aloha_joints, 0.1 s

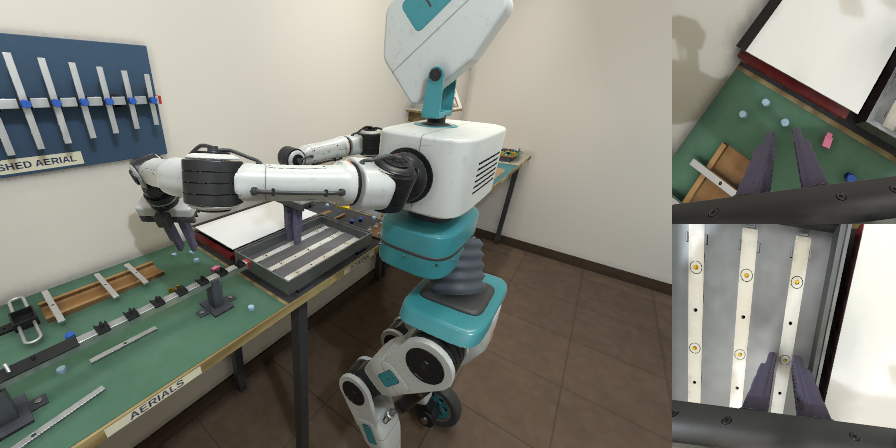R joints 88 -14 -94 66 -90 86 -9, 419 143 836, 0 0 -100, 100 -2 0, 24. L joints 106 64 -116 74 -64 65 -47, 558 416 871, 24 -29 -93, -77 -64 0, 26. Torso joints 300. Base. Camera -231 754 1306, 56 -71 -42, -78 -63 3
[1.846, 1.116, -2.028, 1.298, -1.116, 1.126, -0.828, 0.20, 1.538, -0.240, -1.632, 1.151, -1.578, 1.509, -0.163, 0.18, 0.300, 0.000, 0.000, 0.000]

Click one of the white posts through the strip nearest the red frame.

[1.846, 1.117, -2.028, 1.299, -1.117, 1.125, -0.827, 0.20, 1.578, -0.189, -1.598, 1.231, -1.551, 1.539, -0.195, 0.18, 0.300, 0.000, 0.000, 0.000]
